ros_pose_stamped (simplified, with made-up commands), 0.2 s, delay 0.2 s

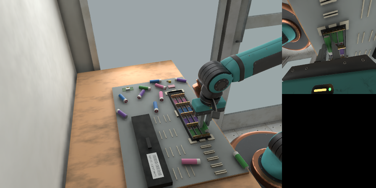R 498 -174 59, -3 -8 -100, 94 -34 0, 18. Camera 993 235 648, -39 -71 -58, -86 51 -6
pose: {position: {x: 0.4975, y: -0.1737, z: 0.0591}, orientation: {x: 0.818, y: 0.573, z: -0.037, w: 0.025}}
gripper: {position: 0.0176}

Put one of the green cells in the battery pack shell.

pose: {position: {x: 0.4984, y: -0.1713, z: 0.0454}, orientation: {x: 0.818, y: 0.574, z: -0.026, w: 0.017}}
gripper: {position: 0.0147}
